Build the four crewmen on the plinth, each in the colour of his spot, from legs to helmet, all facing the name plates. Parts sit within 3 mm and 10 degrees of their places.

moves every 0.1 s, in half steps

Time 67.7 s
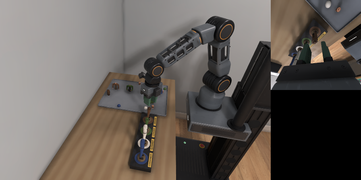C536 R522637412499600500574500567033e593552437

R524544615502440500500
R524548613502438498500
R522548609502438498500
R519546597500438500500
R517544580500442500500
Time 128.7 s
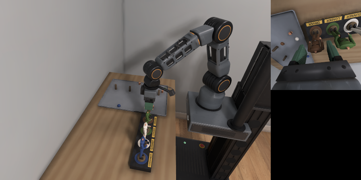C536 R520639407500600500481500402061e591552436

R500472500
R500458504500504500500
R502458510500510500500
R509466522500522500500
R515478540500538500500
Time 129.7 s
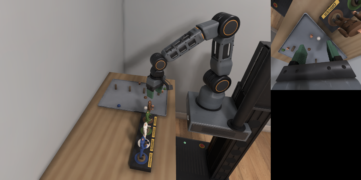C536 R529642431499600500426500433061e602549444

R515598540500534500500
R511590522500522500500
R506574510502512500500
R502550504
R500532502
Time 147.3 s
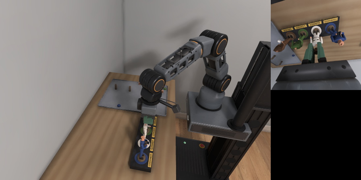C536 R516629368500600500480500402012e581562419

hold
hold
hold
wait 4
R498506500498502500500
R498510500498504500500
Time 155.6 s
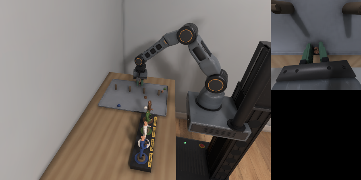C536 R511670500499600500400499500016e571567471

hold
hold
hold
hold
R500490498
R500472498500502500500
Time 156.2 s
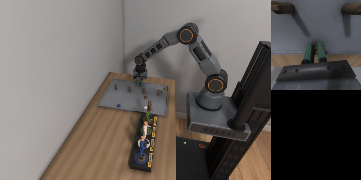C536 R511668500499600500400499500013e571567470

R500452486500514500500
R501438468500530500500
R502436452500544500500
R502444440500554500500
R502450430500560498500
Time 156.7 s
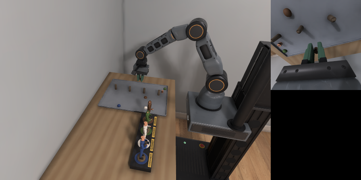C536 R512652488499600501407499538013e579559463

R501452420498562498500
R503456412498560500500
R503458404500560500500
R505460398500560500500
R503460392498562500500
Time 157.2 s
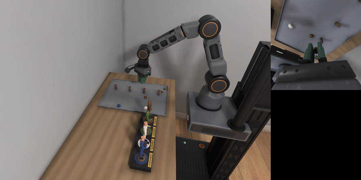C536 R513640461499600502444498582013e587553452

R504464390498560500500
R504468390498560498500
R502470388498560498500
R502474388498560500500
R502476388500560500500
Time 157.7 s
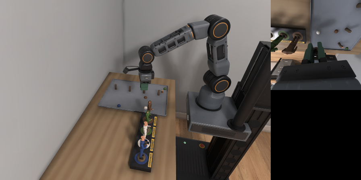C536 R514631430500600501498499600013e592551443

R502478390500562500500
R503484398498560500500
R503486402498560500500
R501488408498562500500
R501494418500562500500
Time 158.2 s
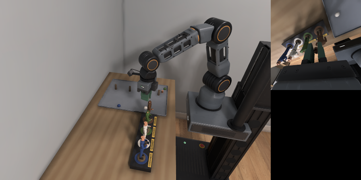C536 R515627403500600501553499584013e590553435

R502498434500556500500
R500500446498550500500
R501502458498542500500
R501506468500532500500
R501510478500520500500
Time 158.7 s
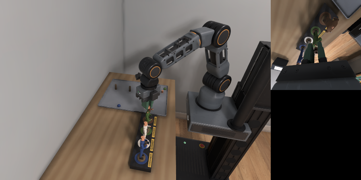C536 R516628390500600501582499557013e587555430

R500514492
R500512498498502500500
R500506500
R500502500500500500500
hold
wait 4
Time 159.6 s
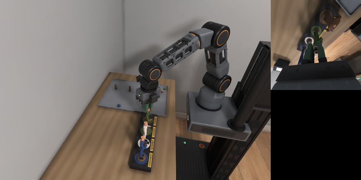C536 R516630390500600500583500555013e586556429

R500504502
R502508502500502500500
R502510502
R500510500
R498510500
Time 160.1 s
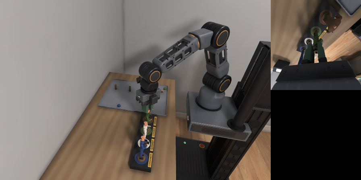C536 R516632390500600500584500554013e586556429

R500508500
R500506500
R500506500
R500506500
hold
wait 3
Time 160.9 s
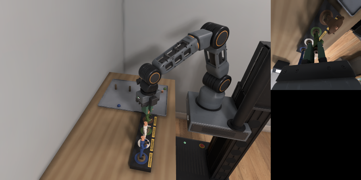C536 R516634390500600500584500554013e585556429

R500502500500500498515
hold
R500502502500500500500
hold
hold
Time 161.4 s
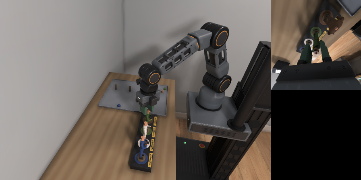C536 R516634390501600500584499554028e585556429

hold
R500488500
R500470500
R502460504500496500500
R506458514500488500500
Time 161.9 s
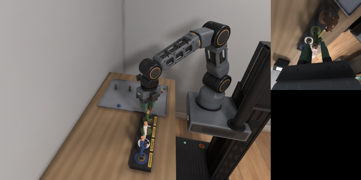C536 R516627391501600500582500557028e587555430

R511468532500474500500
R518484549500460500500
R526500567500450500500
R533514585500444500500
R537524599500444500500
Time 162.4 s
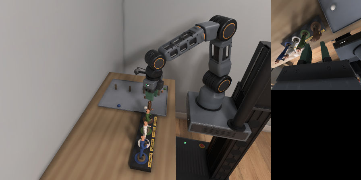C536 R523626409500600500551500586028e596551437

R539530603500446500500
R539536605500448500500
R539542605502450500500
R539544603502452500500
R539546603502452500500
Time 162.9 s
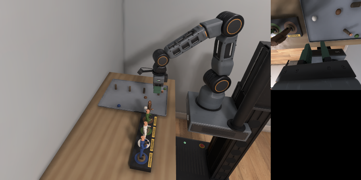C536 R534638437500600500505500600028e607548445

R539548603500452500500
R539550601500452500500
R537552599502448500500
R535554595502446502500
R533552587502446500500
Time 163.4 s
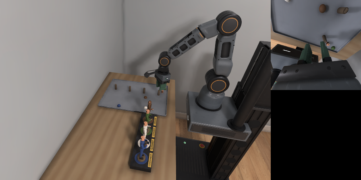C536 R544652465500600500457500590028e607548449

R528546573502450500500
R520542555502458500500
R515538540502466500500
R509532526502478500500
R502524512
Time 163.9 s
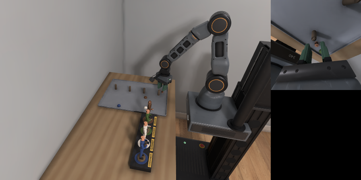C536 R548662477500600501431499572028e601549454

R500516502500498500500
hold
hold
hold
hold
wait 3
